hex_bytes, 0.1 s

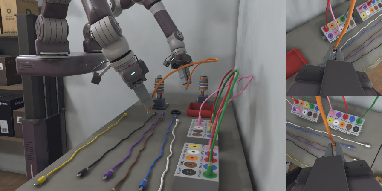R 12 164 715, 47 86 19, 26 7 -96, 13. L 194 167 1138, 20 85 -48, -85 -10 -52, 12. Base. Camera 1257, 0 20 98, 100 0 0

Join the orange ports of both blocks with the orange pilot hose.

8458818CF7F783C81CFF788F7DD90980A8277F8FFF800800800
